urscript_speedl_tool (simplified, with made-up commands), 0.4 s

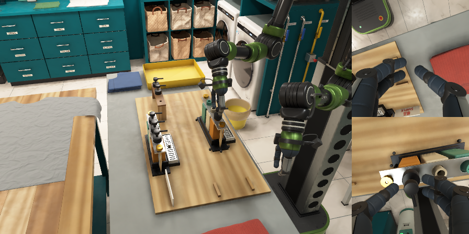R 167 645 946, 3 100 1, -12 0 99, 37, tips 0 -28 145, 12 27 146, -12 26 146. L 315 635 602, 0 100 4, -21 4 -98, 13, tips 0 15 146, 12 -15 147, -12 -15 146. Base. Camera 835, -1 59 81, 100 1 0

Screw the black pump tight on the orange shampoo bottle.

right: speedl(in_tool([0.068, 0.044, -0.004, 0.00, 0.00, 0.00]), a=5)
right: rq_move(180)
right: set_thumb([0.000, 0.000, 0.000])
right: set_index([0.000, 0.000, 0.000])
right: set_middle([0.000, 0.000, 0.000])
left: speedl(in_tool([0.000, 0.000, 0.000, 0.00, 0.00, 0.00]), a=5)
left: rq_move(228)
left: set_thumb([0.000, 0.000, 0.000])
left: set_index([0.000, 0.000, 0.000])
left: set_middle([0.000, 0.000, 0.000])
set_base([0.000, 0.000, 0.000])
